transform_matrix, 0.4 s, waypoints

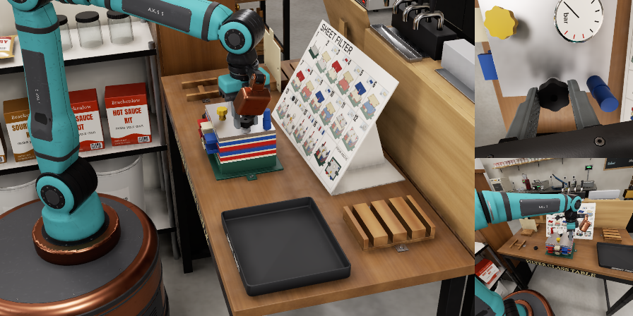R 464 -400 138, 0 0 -100, 100 -1 0, 34. Camera -73 -1692 897, 31 79 -52, 92 -39 -4
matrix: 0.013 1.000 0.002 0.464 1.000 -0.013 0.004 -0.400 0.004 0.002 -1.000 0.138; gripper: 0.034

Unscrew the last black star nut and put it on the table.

matrix: -0.863 0.506 0.003 0.464 0.506 0.863 -0.002 -0.400 -0.003 0.000 -1.000 0.139; gripper: 0.000
